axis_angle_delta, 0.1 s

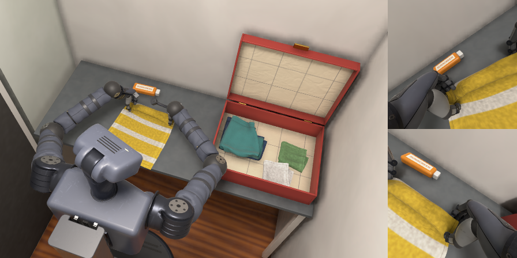R 642 -10 20, -14 12 -98, 99 1 -14, 32, tips 15 23 124, 21 70 125, 4 71 126, -13 71 122, -28 72 109. L 642 201 32, -12 -12 -98, -99 -1 12, 33, tips 15 -23 124, 21 -72 125, 4 -70 126, -12 -72 122, -27 -73 109. Base. Camera -316 -332 1484, 54 12 -83, 31 -95 7

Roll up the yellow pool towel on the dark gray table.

right position: 0.0 0.0 0.0; gripper: 3.3; thumb: 0.0 0.0 0.0; index: 0.0 0.0 0.0; middle: 0.0 0.0 -0.1; ring: 0.0 0.0 0.0; little: 0.0 0.0 0.0
left position: 1.3 0.1 0.6; rotation: -0.06 0.94 0.33 0.1; gripper: 3.3; thumb: 0.0 0.0 0.0; index: 0.0 -0.3 0.1; middle: 0.0 0.3 -0.1; ring: 0.0 0.0 0.0; little: 0.0 0.0 0.0
base: 0.0 0.0 0.0
